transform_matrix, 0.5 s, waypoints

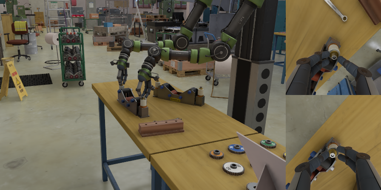R 645 -300 123, 8 -2 -100, -63 -77 -4, 19, tips 0 -19 146, 12 17 147, -12 18 146. L 615 6 123, 8 -5 -100, 85 53 5, 19, tips 0 19 145, 12 -17 147, -12 -17 146. Base. Camera 1147 1385 595, -34 -89 -30, -93 36 0
right matrix: 0.771 -0.633 0.078 0.645 -0.633 -0.774 -0.017 -0.300 0.071 -0.036 -0.997 0.123; gripper: 0.019; thumb: 0.000 -0.019 0.146; index: 0.012 0.017 0.147; middle: -0.012 0.018 0.146
left matrix: -0.524 0.848 0.083 0.615 0.848 0.529 -0.048 0.006 -0.084 0.045 -0.995 0.123; gripper: 0.019; thumb: 0.000 0.019 0.145; index: 0.012 -0.017 0.147; middle: -0.012 -0.017 0.146
base: 0.000 0.000 0.000

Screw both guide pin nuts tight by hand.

right matrix: 0.870 0.486 0.087 0.648 0.489 -0.872 -0.012 -0.295 0.070 0.053 -0.996 0.124
left matrix: -0.994 -0.053 0.099 0.619 -0.057 0.998 -0.036 0.010 -0.097 -0.041 -0.994 0.124; gripper: 0.020; index: 0.012 -0.018 0.147
